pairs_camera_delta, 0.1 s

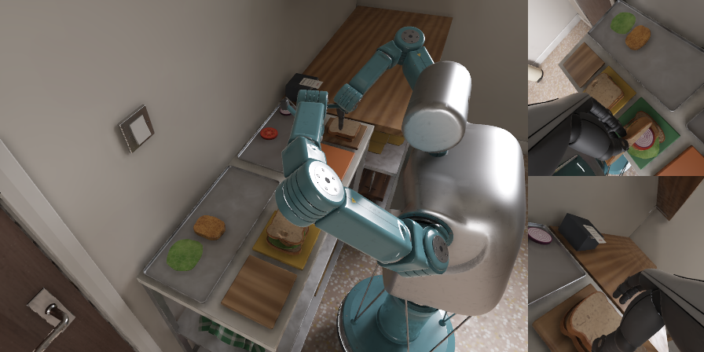R 295 -217 1284, 9 58 81, 27 -80 54, 69, tips 15 5 125, 21 89 125, 4 89 125. L 124 -40 970, 31 16 94, 34 -94 4, 4, tips 15 -37 125, 21 -55 126, 4 -57 126. Base. Camera 864, -4 -70 -71

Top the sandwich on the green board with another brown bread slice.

R: position x=+0 y=+0 z=+0 rotation rx=-0.1 ry=+0.0 rz=+0.0 grip=+1 thumb thumb_x=+0 thumb_y=+1 thumb_z=+0 index index_x=+0 index_y=-1 index_z=+0 middle middle_x=+0 middle_y=+0 middle_z=+0 | L: position x=+21 y=-28 z=+32 rotation rx=-0.3 ry=-0.4 rz=-0.1 grip=-3 thumb thumb_x=+0 thumb_y=-2 thumb_z=+0 index index_x=+0 index_y=+2 index_z=-1 middle middle_x=+0 middle_y=+1 middle_z=-1
